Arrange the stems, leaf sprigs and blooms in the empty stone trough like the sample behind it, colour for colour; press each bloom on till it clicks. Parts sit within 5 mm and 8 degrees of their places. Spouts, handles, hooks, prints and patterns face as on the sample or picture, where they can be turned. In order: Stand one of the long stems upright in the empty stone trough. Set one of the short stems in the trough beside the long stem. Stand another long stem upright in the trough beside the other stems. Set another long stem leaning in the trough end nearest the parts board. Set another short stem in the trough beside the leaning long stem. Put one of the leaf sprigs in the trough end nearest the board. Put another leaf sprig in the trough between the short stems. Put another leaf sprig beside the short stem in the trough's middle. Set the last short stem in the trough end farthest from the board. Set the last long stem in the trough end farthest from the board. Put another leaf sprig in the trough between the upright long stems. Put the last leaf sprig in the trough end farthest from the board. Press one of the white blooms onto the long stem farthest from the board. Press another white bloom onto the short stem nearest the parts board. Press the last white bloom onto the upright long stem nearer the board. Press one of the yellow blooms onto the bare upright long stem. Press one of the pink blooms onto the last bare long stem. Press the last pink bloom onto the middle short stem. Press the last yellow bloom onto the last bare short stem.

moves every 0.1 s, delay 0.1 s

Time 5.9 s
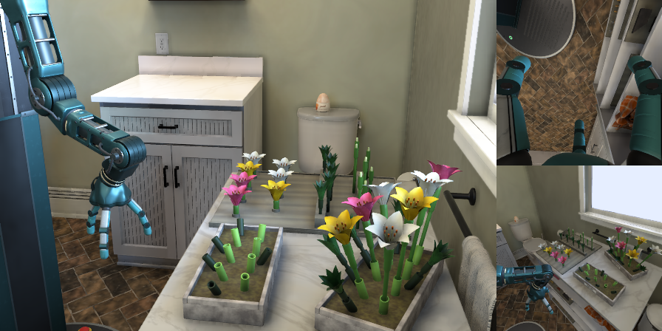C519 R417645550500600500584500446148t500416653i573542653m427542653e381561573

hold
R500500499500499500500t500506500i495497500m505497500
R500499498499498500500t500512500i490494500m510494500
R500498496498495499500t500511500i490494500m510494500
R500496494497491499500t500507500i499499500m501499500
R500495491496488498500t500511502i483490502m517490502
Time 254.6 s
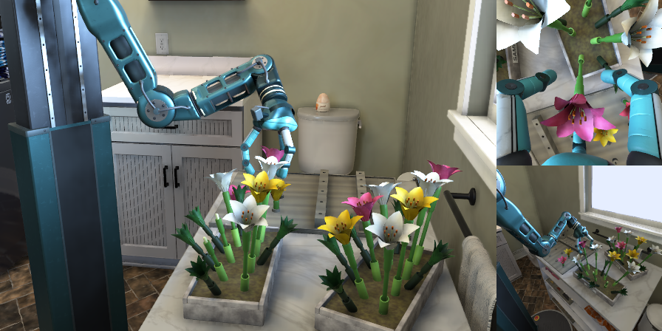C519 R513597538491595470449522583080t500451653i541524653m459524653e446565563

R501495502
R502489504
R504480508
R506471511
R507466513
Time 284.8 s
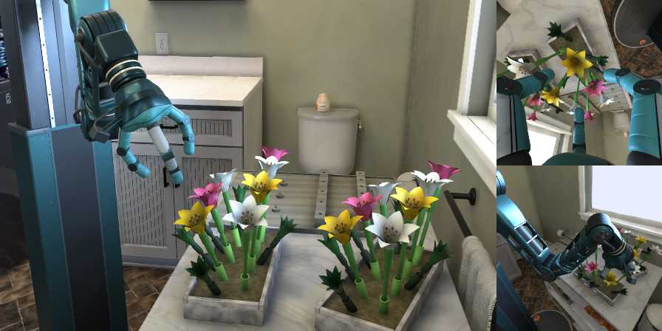C519 R465571470531593521464491593083t500450653i543525653m457525653e425562519

done
